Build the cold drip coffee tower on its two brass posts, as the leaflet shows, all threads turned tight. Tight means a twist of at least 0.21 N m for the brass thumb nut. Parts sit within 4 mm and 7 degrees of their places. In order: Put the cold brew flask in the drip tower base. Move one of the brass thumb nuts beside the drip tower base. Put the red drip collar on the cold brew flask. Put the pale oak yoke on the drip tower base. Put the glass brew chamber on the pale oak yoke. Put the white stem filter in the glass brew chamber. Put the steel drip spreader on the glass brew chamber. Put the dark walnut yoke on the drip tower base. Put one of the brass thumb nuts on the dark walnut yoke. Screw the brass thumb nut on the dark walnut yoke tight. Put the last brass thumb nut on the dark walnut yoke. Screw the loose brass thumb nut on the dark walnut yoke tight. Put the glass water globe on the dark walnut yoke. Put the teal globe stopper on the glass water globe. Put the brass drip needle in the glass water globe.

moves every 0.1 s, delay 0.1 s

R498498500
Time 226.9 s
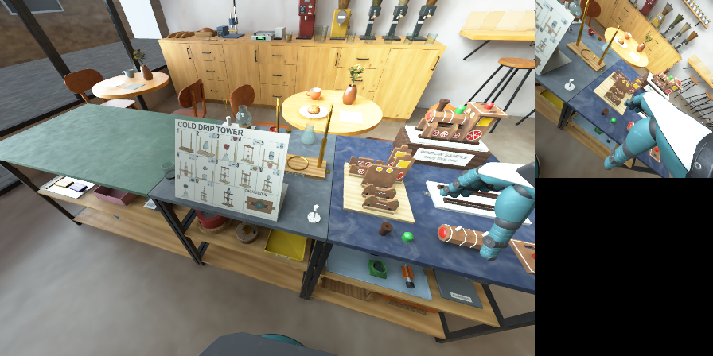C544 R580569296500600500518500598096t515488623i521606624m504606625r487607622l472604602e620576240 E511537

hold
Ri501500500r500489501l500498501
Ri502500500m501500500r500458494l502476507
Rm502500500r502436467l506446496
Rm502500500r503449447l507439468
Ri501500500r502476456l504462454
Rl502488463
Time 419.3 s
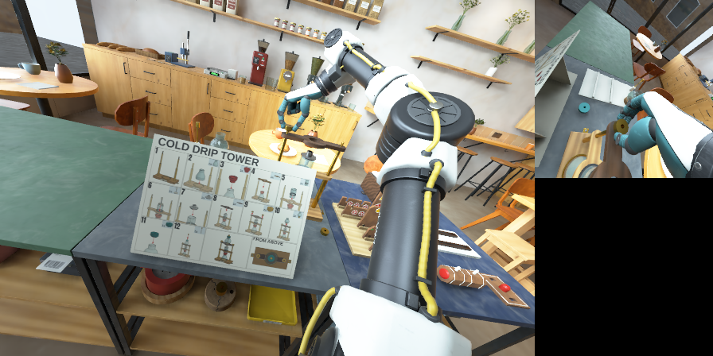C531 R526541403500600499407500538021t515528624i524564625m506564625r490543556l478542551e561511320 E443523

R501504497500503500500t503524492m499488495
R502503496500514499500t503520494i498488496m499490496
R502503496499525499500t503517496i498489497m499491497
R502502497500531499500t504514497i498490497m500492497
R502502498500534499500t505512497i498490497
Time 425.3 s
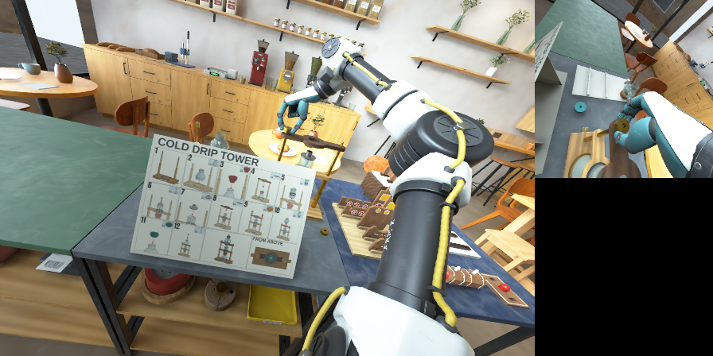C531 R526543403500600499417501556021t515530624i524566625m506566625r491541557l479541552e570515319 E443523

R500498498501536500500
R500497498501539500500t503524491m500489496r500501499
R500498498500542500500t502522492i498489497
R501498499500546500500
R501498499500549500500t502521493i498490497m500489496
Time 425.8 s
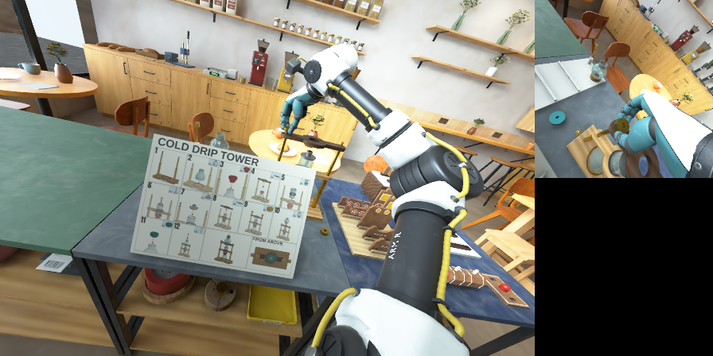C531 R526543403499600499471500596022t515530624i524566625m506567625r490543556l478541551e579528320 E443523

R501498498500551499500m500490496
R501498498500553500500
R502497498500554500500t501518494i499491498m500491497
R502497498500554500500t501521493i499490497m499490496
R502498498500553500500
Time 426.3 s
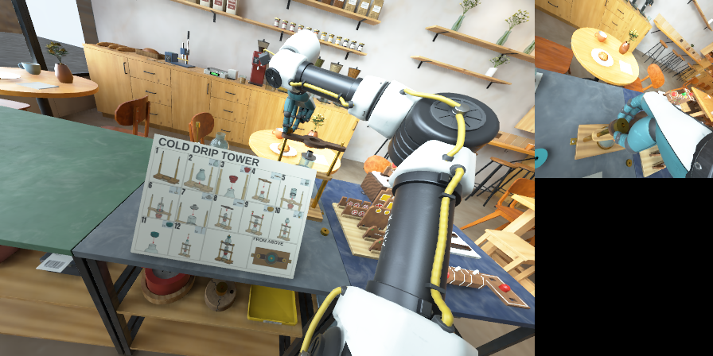C531 R526543403499600500560501580022t516530624i524566625m507566625r490543556l478541551e565510317 E443523

R502498498500551500500m499491497
R501497498500542500500m500493497
R501498497500531500500
R502498497500524500500
R502497497499522500500
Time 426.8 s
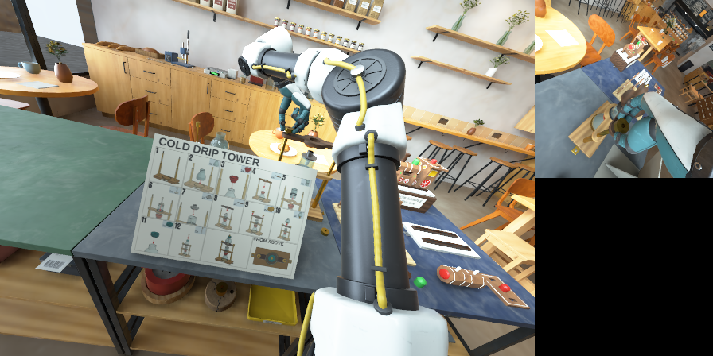C531 R527543403500600501598500519022t515529624i524565625m506565624r490543556l478541551e536504320 E443523

R501498497499521500500t501518494i498493498m500494498
R501498496500513501500t500507498i499497499m500498499
R502497496t501499500i500501500m500501500
R503497496500493501500t501497500i500503500m500502500
R502498496500484500500t501497500i500503500m500503500
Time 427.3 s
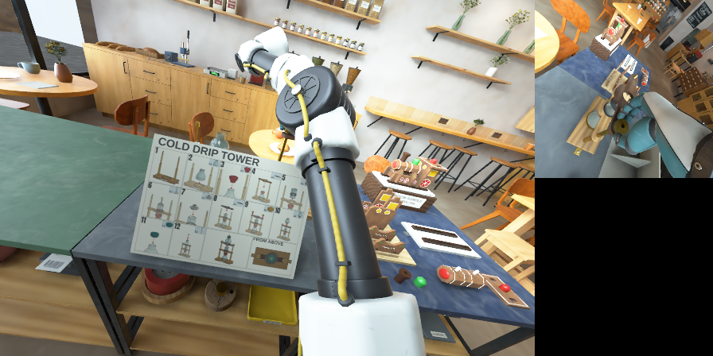C531 R527543403499600500600501496025t515527624i524566625m506567625r490543556l478541551e522512325 E443523

R501498496500479500500
R501499497500478500500i501500500m500500499
R500499499500476500500i500499500m500499500
R501499499500467500500i500499500
R501499498500457500500
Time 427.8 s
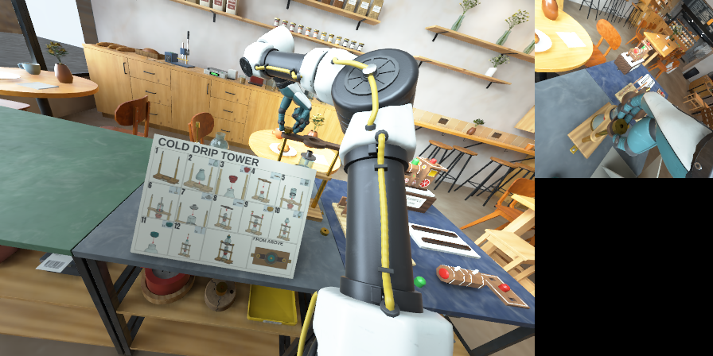C531 R527543403500600500593500536029t516524624i525568625m506568624r490543556l478541551e538504320 E443523

R501498497500450501500t499499500r500499502l500499501
R500498498500447501500i500501500m500501500r500500503l500500503
R500499499501447501500r500500503l500500503
R500499499501447500500r500500502
R500498498500448500500r500499502
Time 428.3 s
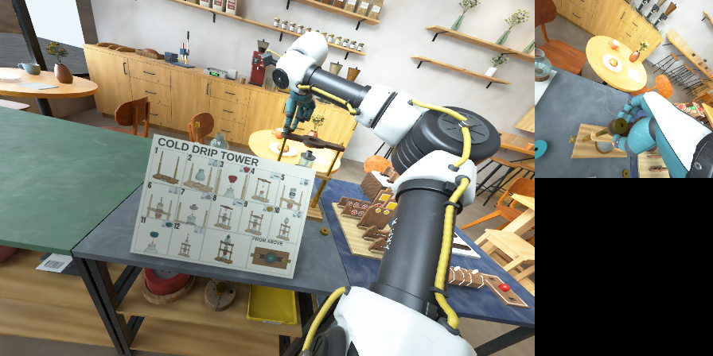C531 R526543403499600500528500596030t515524624i524569625m506569625r490542559l478541554e569514318 E443523

R500498498500449500500l500499501
R500498498500453500500
R500498498500456500500
R501498498500459500500l501499501
R501498498500463500500r500500502l501500501
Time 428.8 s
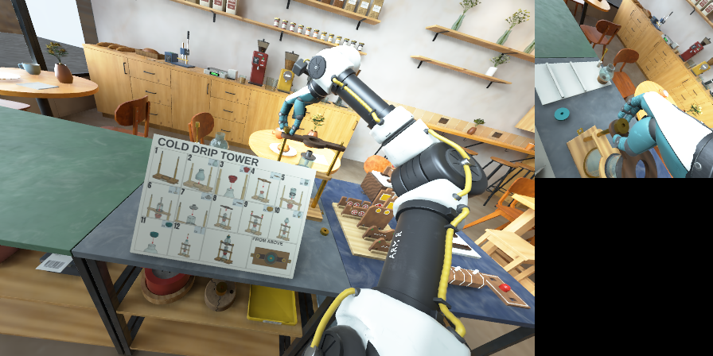C531 R526543403500600499445501584031t515524624i524569625m506569625r490541561l478540555e579526319 E443523

R501498498500465500500l501500501
R500497498501469500500t500505500i499497500m501496500r500499505l500499504
R499497498501481501500i499501500l500499504
R499497497501492501500
R501498497t500501500i500501500m500501500
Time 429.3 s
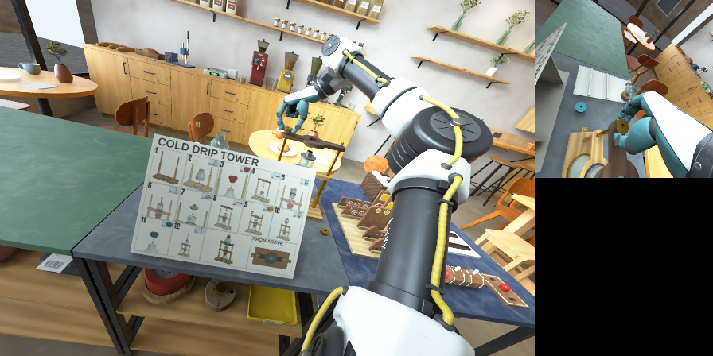C531 R526543403500600500412500548026t515526624i524568625m507567625r490540566l478539559e568514319 E443523

R501499497500503500500t501514496i499493499m499494498r500500499l500500499
R501500497499515500500t502526491i499486497m499488495r500500497l501500497
R501499497499527500500t503532487i498484496m499483493
R501499497500533500500t503523492i499489497m500488495r500500497l501501497
R500498498501536499500t504523492i498488497m500487495r500500497l501501497
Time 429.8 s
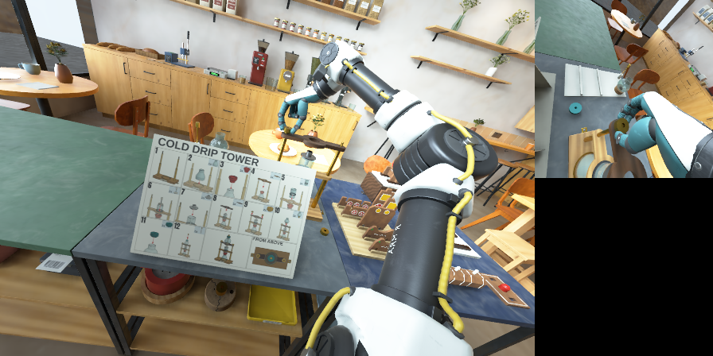C531 R526543403500600499427501568021t514531623i524566625m506567625r490540563l479539557e574519318 E443523

R500498498501539499500t504526490i498487496m500485494
R500498498500543500500t504527489i498486496r500500497l500500498
R500498498500546500500t503526490i498487496m499486494r500500497l500500498
R500498498500550500500t503524491i498488496m499487495l500500498
R501498498500553500500t502519493i498491497m499489496r500501497l500501498
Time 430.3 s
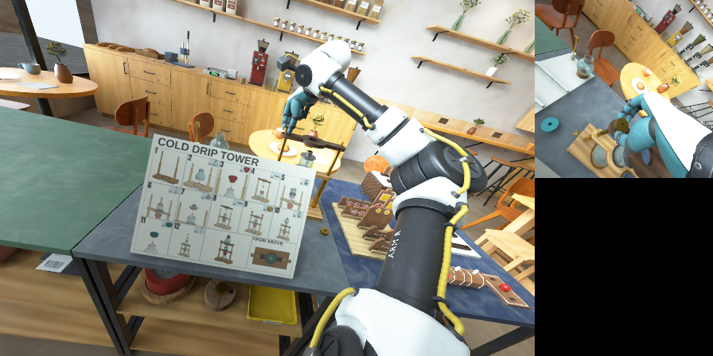C531 R526543403500600499494501600021t515530624i524566625m506566625r490540559l479540553e578525319 E443523

R501498499500553500500t502515495i498493498m500491497
R501498499500554500500m500492497l500501499
R501498498500553500500t501518494i498491498m500491497r499501499l500501499
R501498498500553500500t501522492i499490497m499490496
R501498498500549500500t501526490i498488496m499488495r499502499
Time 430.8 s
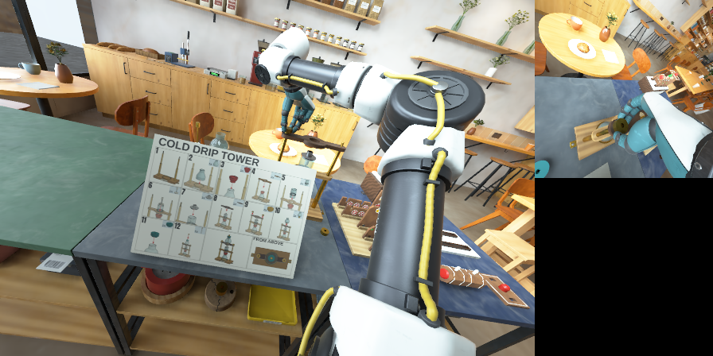C531 R526543403499600500578501563022t517529624i523566625m506565625r490541556l478541551e557505317 E443523

R501498498500539500500t501527490i498488496
R501498498500528500500t501529489i498486496m500487495
R502498497500523500500t501520494i499491498m500491497
R502498497500521500500t501523492i499490497m500490496
R501498497500518500500t502525491i498489497m500489496
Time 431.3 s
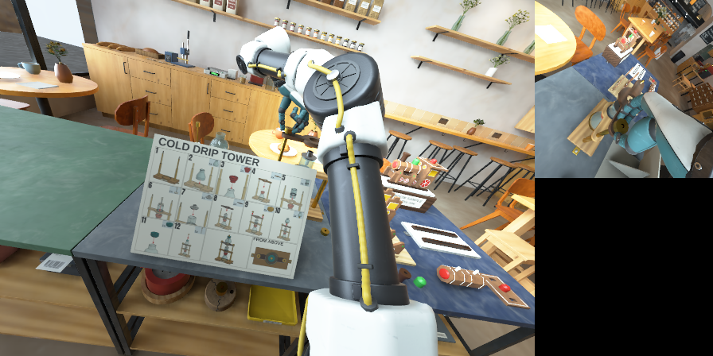C531 R527543403499600500600501507022t515529624i524565625m506565625r490543556l478542551e530507322 E443523

R501499497500511500500t502524492i498490497
Rt502519494i498492498m500491497
Rt502515496i499494499m500493498
hold
Rt501511497i499496499m500495498
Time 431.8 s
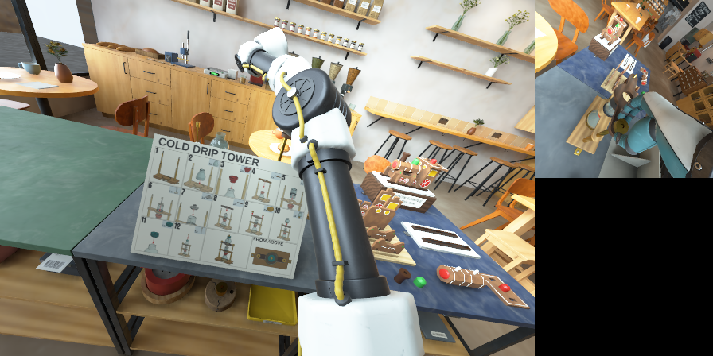C531 R526543403500600500600500494022t515528624i524565625m506565625r490543556l478542551e521513326 E443523

Rt500503499i500499499m500499499
R501499497500497500500t500499500i500502500m500501500
R501498497500489500500t500497500i500504500m500503500
R501498496500482500500t500497500m500503500
R502498496500478501500
R501499497500478501500i500499500
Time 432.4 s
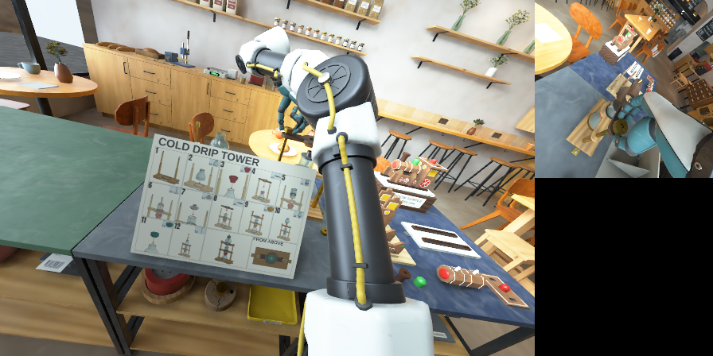C531 R527543403500600500599500512029t515525624i524569625m506568625r490543556l478542551e528508323 E443523

R501499499501474500500
R500499499501464500500t500499500i500499500r500499502l500499501
R501498498500454501500i500501500m500501500r501497503l501497503
R501498497500449501500r500498506l501498505
R501498498500447500500r500499504
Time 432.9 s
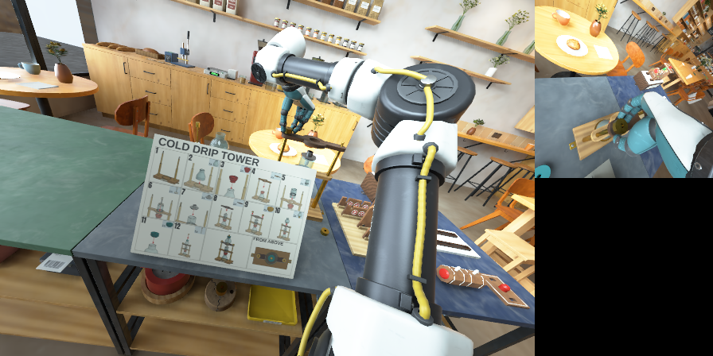C531 R527543403499600499573501569031t515524624i524569625m506569625r490541558l479540553e553504318 E443523

R500499499501446500500l500500502
R500499499501447500500r500500502l500500502
R500499499500449500500r500500502
R500498498500450500500r500500502
R500497498500453500500r500500502l500500502
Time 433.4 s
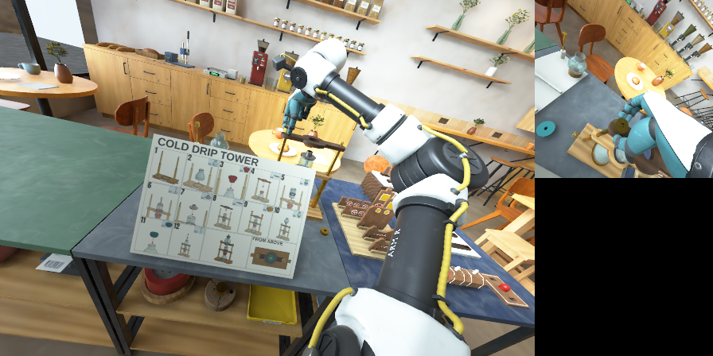C531 R526543403500600500486500599031t515524624i524570625m506570625r490540563l478539557e577524319 E443523

R500498498500457500500r500500502
R501498498500460500500r500500502
R501498498500463500500l501500501
R501497498500465500500r500500501
R500497498501472501500t500504500i500496500m500496500
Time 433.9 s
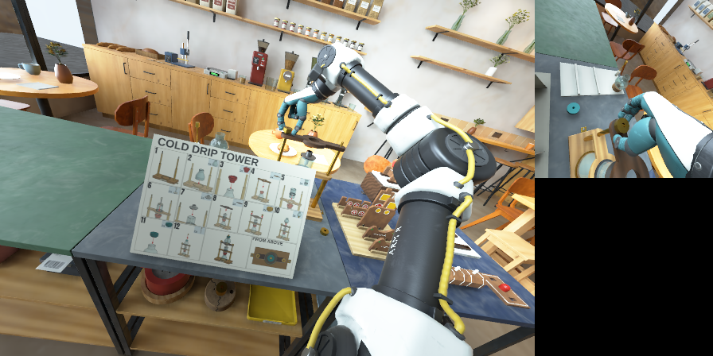C531 R526543403501600499423501564031t515524624i524570625m506570625r490540565l479539559e575520318 E443523

R499497498501485501500
R500498497501495501500i500496500m500496500
Rt500501500i500496500m501500500
R501499497500506500500t501510498i499496499m500495498r500500499l500500499
R501499497499519499500t502523493i498490497m500489496r500500497l500500498
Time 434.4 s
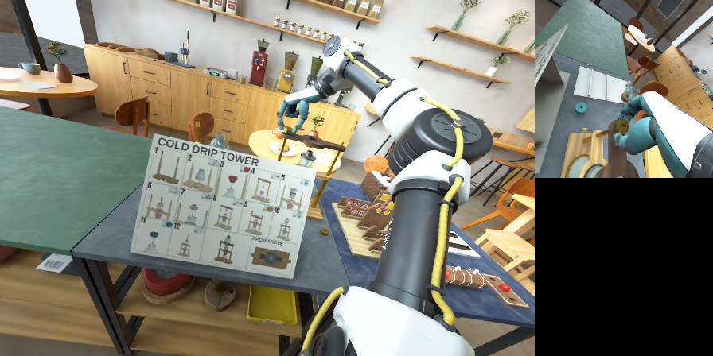C531 R526543403500600500412500548026t515526624i524566626m506567625r490540566l479539559e569514319 E443523

R501499497499529499500t503526491i498488496m499487495l501500497
R501499498500533500500t503522492r500500497
R501499498501537500500t504523492i498487496m499486495r500500497l501501497
R501498498501540500500t504525490i498485495m500485494
R501498498500544500500r500500497l500500498
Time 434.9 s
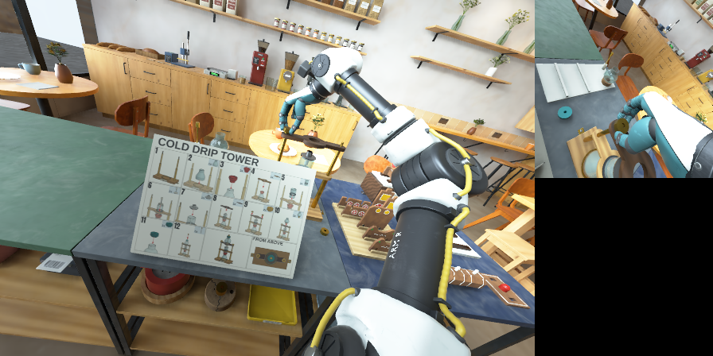C531 R526543403499600499451500587021t515530624i524566625m505566625r490540561l479540555e579526319 E443523

R501498498500548500500t503524491i498486496m500487495r500500497l500500498
R501498498500552499500t502522492i497488496m499488495l500500498
R501498498500553500500t501518494i497490497m499490496r500501497l500501498
R501498498500553500500i498489496
R502498498500554500500l500501499
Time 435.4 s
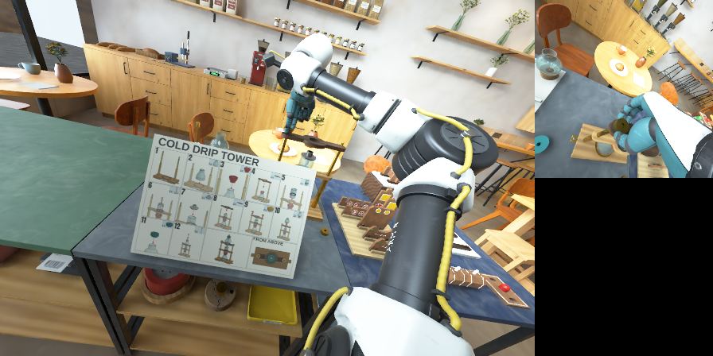C531 R526543403499600500537500593022t516530624i524566625m506566625r490541558l479540552e573517318 E443523

R501498498499553500500i498489497m500491497r500501499l500501499
R501498498499552500500
R501498498500547500500t501521493r499501499
R501498497500536500500r499501499
R501498497500526500500
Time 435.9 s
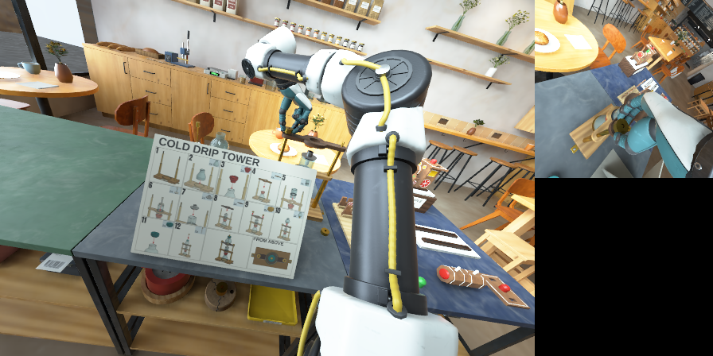C531 R527543403500600501595500530021t515529624i524565625m506565625r490542556l478541551e542503319 E443523

R501498497500523500500t501521493
R501498497500522501500
R501499497500516501500t500510497i499495498m500496498
R501499496500508501500t501500500i501500500m500499500
R501498496t501498500i500502500m500502500
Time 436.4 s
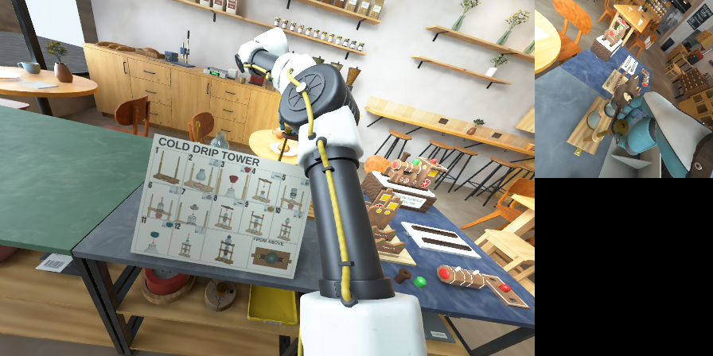C531 R527543403500600501600500495022t514528624i524565625m505565625r490542556l478541551e523511325 E443523

Rt501497500i500504500m500504500
Rm500503500
hold
Rt500499500r500499501l500499501
Rm500501500r501497503l501498503
R501499497m501501500r500498506l501498505
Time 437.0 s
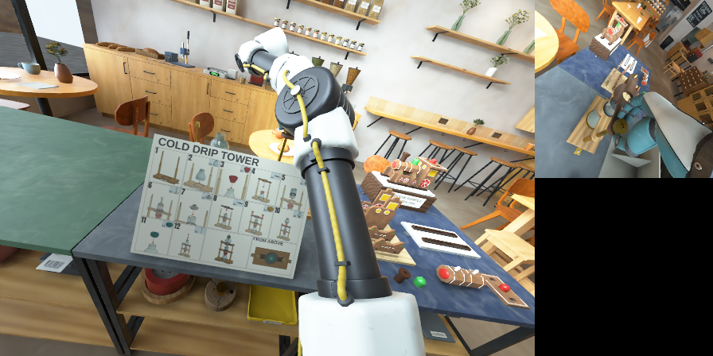C531 R526543403499600501600501494029t515525624i524569625m505568625r490542556l478541551e521513325 E443523

Ri500501500
Rr500500503
Rr500500502l500500502
Rr500500502
R501499496m500501500r500500502l500500502
R501499497500498500500r500500502l500500502
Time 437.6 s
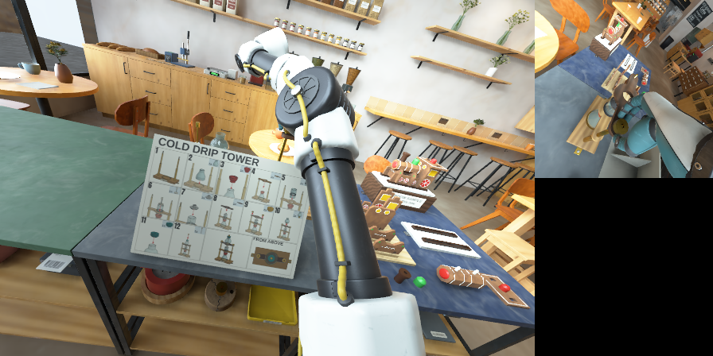C531 R526543403499600501600501495031t515524624i524570625m506569625r490540563l479539557e522513325 E443523

R502498497500491500500r500500502
R501498497500483500500r500500502
R502498496500479500500l501500501
R501498497500477500500
R501499498500473500500
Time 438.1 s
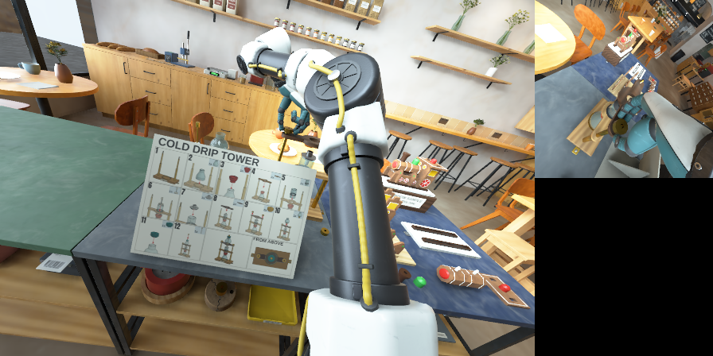C531 R527543403499600500599501515031t515524624i524570625m506570625r490540566l479539559e532506322 E443523

R501499499501463500500
R501499498501454500500
R500498498500448501500
R500498498500448501500
R500498499500447500500
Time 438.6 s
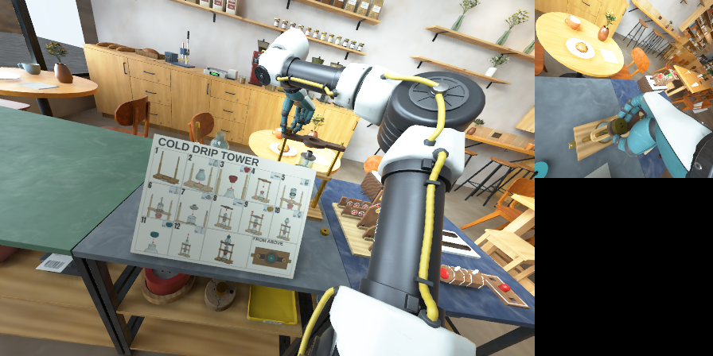C531 R527543403499600500566501575031t515524624i524570625m506570625r490540566l479539560e560507317 E443523

R500499499500447500500
R500499498500448500500
R500498498501449500500
R501498498501454500500
R501498498500457500500
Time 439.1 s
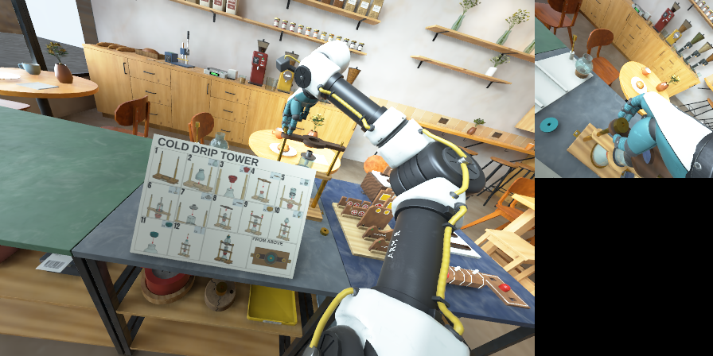C531 R526543403500600499477500597031t515524624i524570625m506570625r490540566l479539560e579527320 E443523

R501498498500460500500
R501497498500463500500
R500498498500466500500
R499497498501472500500t500503500i499496500m500496500
R499497498501484501500
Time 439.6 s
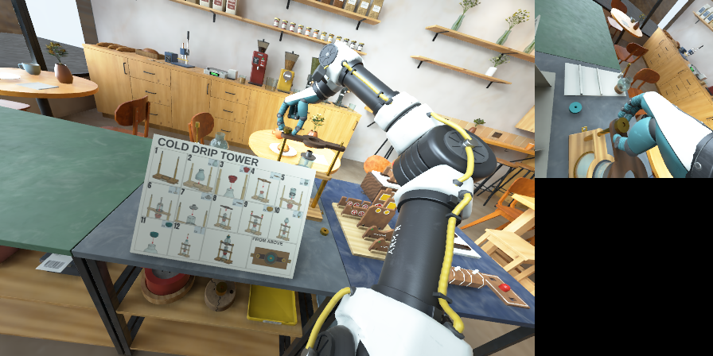C531 R526543403501600499420501559032t515524624i524570625m506570625r490540566l479539560e573518318 E443523

Rm500496500
Rt500503500i500496500m500501500
R502499497500505500500i500501500m500501500
R502499497500517500500t500500501
R501499497500528500500t500508498i499495499m500493498r500500499l500500499
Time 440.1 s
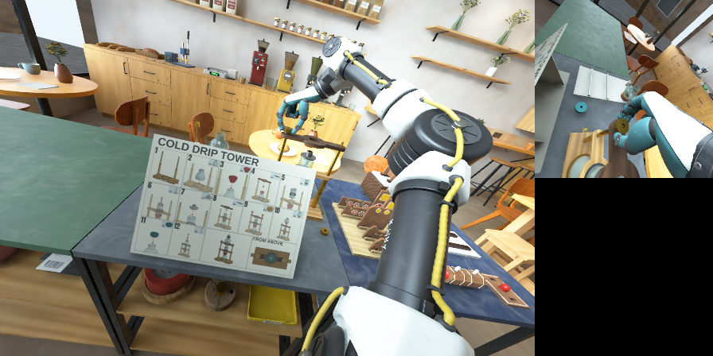C531 R526543403500600499413500550026t515527624i524567625m506569625r490540566l479539560e570515319 E443523

R500499498500533500500t502521493i499488497m499487496r500500497l500500497
R500499498500537500500t503532486i498481494m499482492
R501498498500540500500m499483493r500500497l501500497
R501498498500544499500t503530487i497482494m500483493r500500497l501501498
R501498498500548499500t503529488l501501498
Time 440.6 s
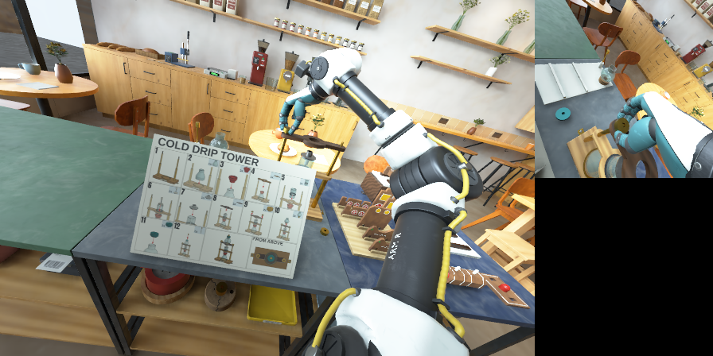C531 R526543403499600499456500590021t515531623i525566625m506567625r490540563l479539557e580529320 E443523

R501498499500550500500t503527489i497484495m499484494r500500497l500500498
R501498499500553500500t502525490i497485495m499485494l500500498
R502498498500554500500t502523491i497487496m499487495r500501497l500500498
R502498498500555500500t500522492m500489496l500501498
R502498498500554500500t500521493i498488497r500501498
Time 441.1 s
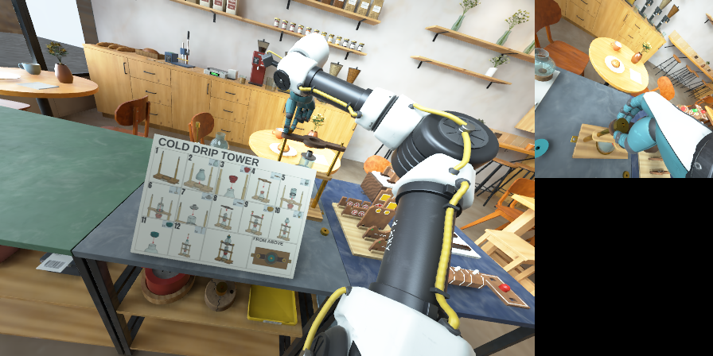C531 R526543403499600500543501590021t517530624i525566625m506566625r490540559l479540553e569513318 E443523

R502498498499552499500t499520493m500491497l500501499
R502498498499548500500t499520493i498490497m500492497r500501499l500501499
R501498497500536500500t499519494i498492498m500493498
R501498497500527500500t499518495m500494498r499501499
R502498497500523500500r499501499
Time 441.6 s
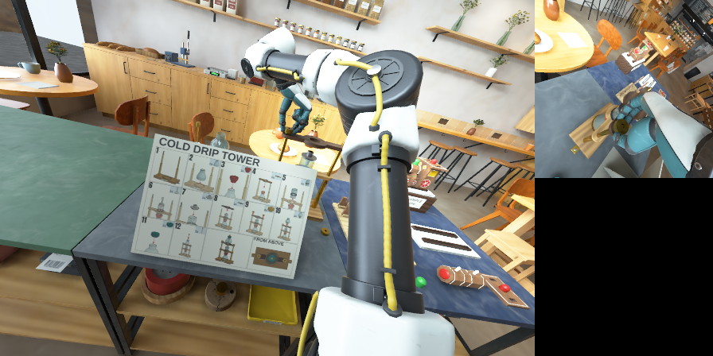C531 R527543403499600501597500526022t516528624i524565625m507565625r490541557l478541551e538504320 E443523

R501498497500523500500t499517495i498493498
R500499496499517501500t500509498i499497499m500497499
Rt501500500i500501500m500501500r501500500
R501498496500496500500t501498500i500503500m500502500
R502498496500486500500t501496500i500504500m500504500
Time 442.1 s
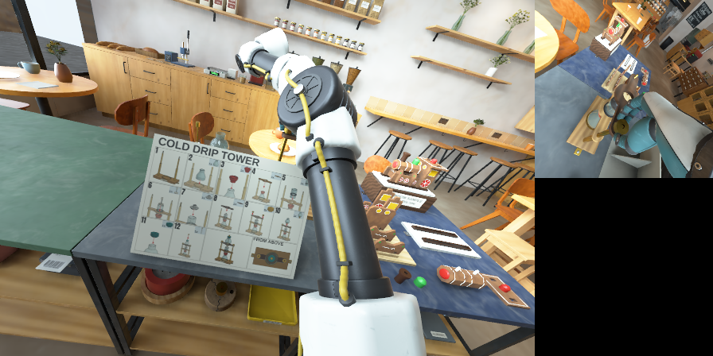C531 R527543403499600500600501495024t515527624i524565625m507565625r490542556l478542551e522512325 E443523

R501499496500479500500
R501499497500477501500
R500499498500475501500r500499501l500500501
R501499499500466500500t499500500i500501500r499499502l500499501
R501498499501455500500r499499506l500498505
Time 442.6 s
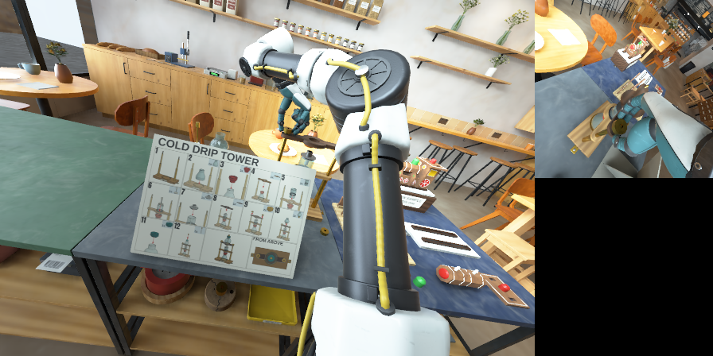C531 R527543403499600500596501529031t516523624i524569625m507569625r491542557l478542551e538504320 E443523

R501498498501449501500t499501500r499499504l500499503
R500498498500448501500r500500503
R500499498500447500500r500500502l500500502
R499499499501446500500
R500499499501447500500r500500502l500500503
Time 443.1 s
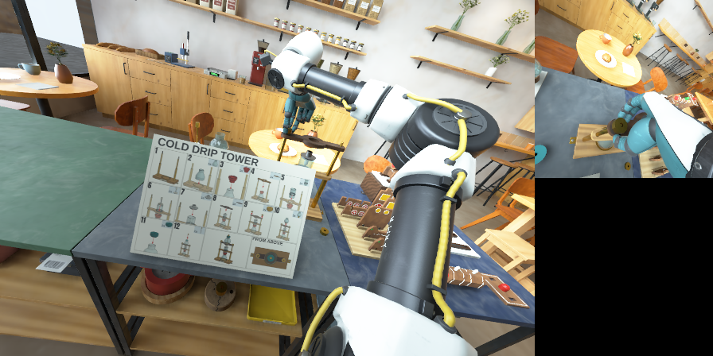C531 R526543403499600499538501593031t515524624i524570625m507569625r490541562l478540555e570514318 E443523

R501498498500450500500r500500502
R500498498500453500500r500500502
R500498498500456500500r500500502l501500501
R501498498500459500500
R501498498500463500500l501499501
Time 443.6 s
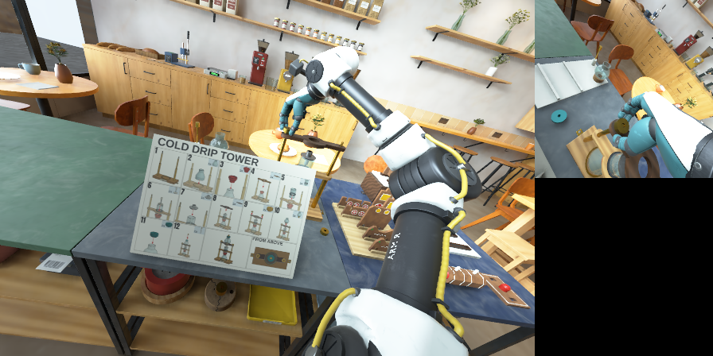C531 R526543403499600499452500588031t515524624i524570625m507569625r490540565l478540558e579528320 E443523

R501498498501466500500
R500497498501469500500
R500497498501480501500
R499497497
hold
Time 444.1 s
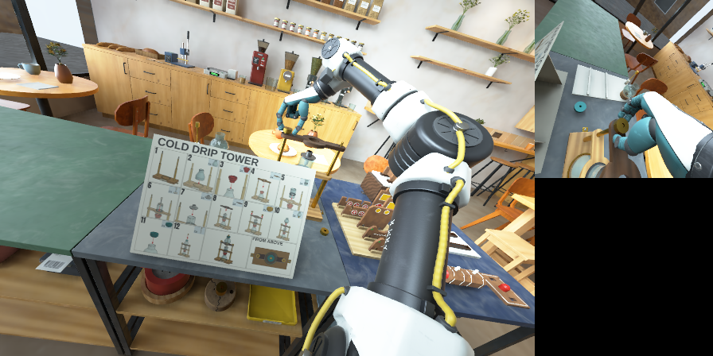C531 R526543403500600500413500549031t515524624i524570625m507570625r490540566l479539559e569515319 E443523

R501498497500500500500
hold
hold
Rt500505500i500495500m500495500
hold
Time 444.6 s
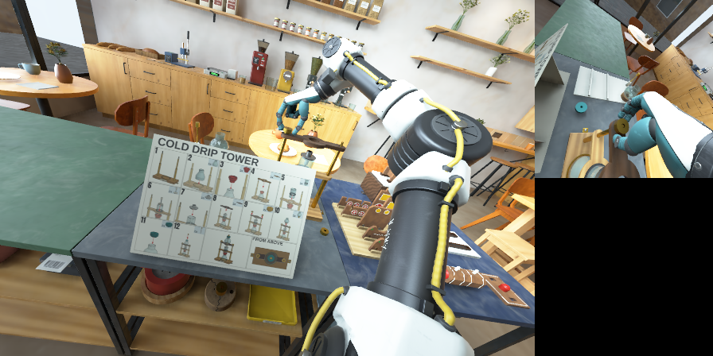C531 R526543403500600500412500548031t515524624i524570625m507570625r490540566l479539559e569515319 E443523

Rt500505500m500495500
R501499497500502500500t500504499m499497499
R502499497500513499500t501515496i499493498m499492497r500500498l500500498
R502500497500525499500t502525491i498488496m499487494r500500497
R501499497500532500500t503527490i498486496m499485494l501500497
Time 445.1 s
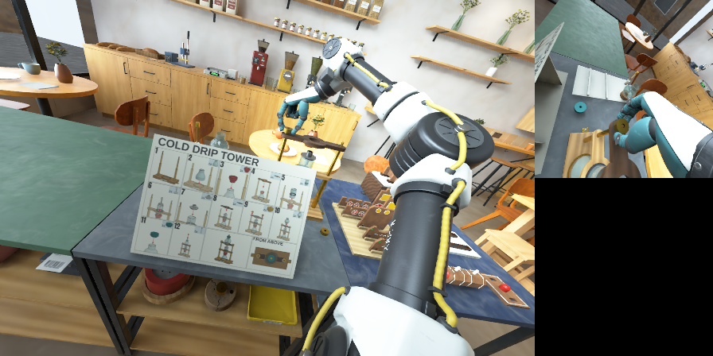C531 R527543403500600499416500554023t515529624i524566625m506567626r490540566l479539559e572517318 E443523

R501499498500536500500i497485495m500484493r500500497
R501498498500539500500t503524491m500484494r500500497l501501498
R501498498500542500500t502522492i497486496m500485495l500500498
R501498498500546500500t502521493i498487496m499486495r500500497l500500498
R501498498500550500500t501520493m499488495l500500498
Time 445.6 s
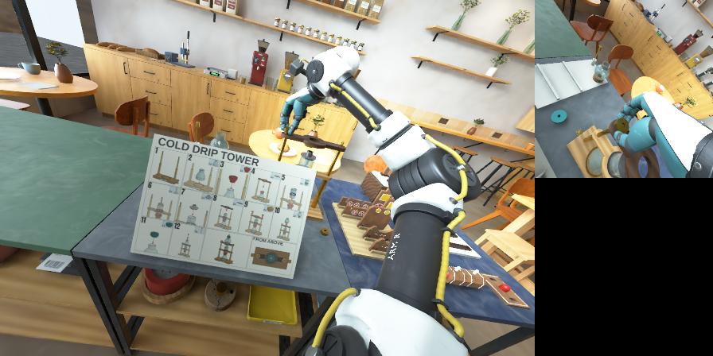C531 R526543403499600499467500594021t516530624i524566625m506566625r490540561l479540555e580529320 E443523

R501498498500552499500t501518494i498488497m500489496r500501497l500501498
R502498498500553499500t500517495i498489497l500501498
R502498498500554500500i498490497m500490496r500501498l500501498
R502498498500553500500t499516495m500491497r500501498
R502498498499553500500t499516495i498491497m500493497l500501499
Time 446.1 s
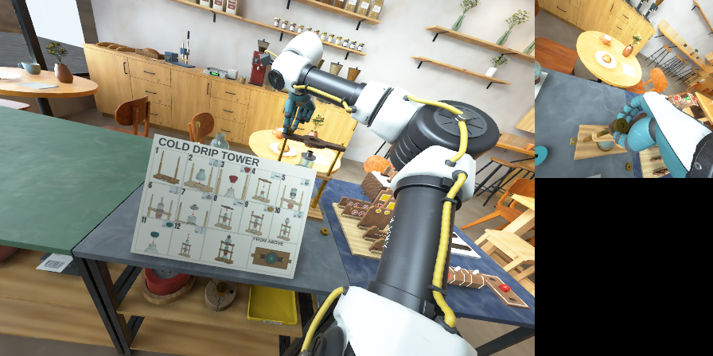C531 R527543403499600500555500583022t517529624i524566625m506565625r490541557l478541552e565510317 E443523

R501498497499550500500t498516495i498492498r499501499
R501498497500540500500i498493498r499502499
R501498497500530500500t499519494
R501498496499524500500
R501498496499523500500t500521494i499492498m499493498
